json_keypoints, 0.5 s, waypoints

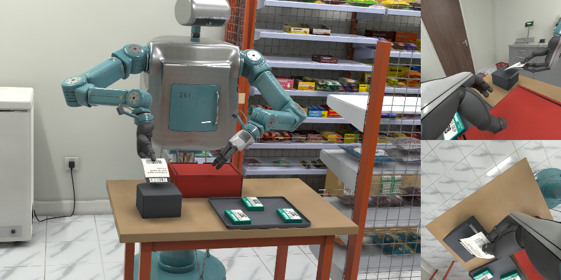R 581 -236 937, 90 24 -37, -38 -2 -93, 0, tips 15 39 124, 22 49 125, 5 50 125. L 548 -6 922, -17 -57 -80, -91 41 -10, 66, tips 15 -8 124, 21 -91 126, 4 -87 125. Base. Camera 2354 -548 1462, -93 26 -24, 25 96 7
{"right": {"points": [473.6, -265.0, 981.3, 585.0, -235.5, 946.2, 577.4, -235.9, 927.7], "thumb": [15.3, 38.9, 124.4], "index": [21.8, 49.2, 125.2], "middle": [4.8, 50.4, 125.2]}, "left": {"points": [568.1, 62.7, 1018.6, 509.1, 11.9, 917.7, 586.6, -23.3, 926.4], "thumb": [15.0, -8.3, 124.3], "index": [21.1, -90.6, 125.7], "middle": [3.9, -87.2, 125.3]}, "base": [0.0, 0.0, 0.000]}

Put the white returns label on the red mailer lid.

{"right": {"points": [451.6, -242.5, 1005.5, 562.9, -212.9, 970.3, 555.3, -213.2, 951.8], "thumb": [16.2, 52.5, 119.6], "index": [20.4, 41.1, 121.8], "middle": [4.9, 45.9, 123.0]}, "left": {"points": [560.6, 61.2, 1032.7, 519.6, 25.9, 920.0, 570.6, -19.3, 937.6], "thumb": [15.0, -15.1, 124.3], "index": [21.2, -83.2, 125.7], "middle": [4.0, -77.6, 125.3]}, "base": [0.1, -0.1, 0.000]}
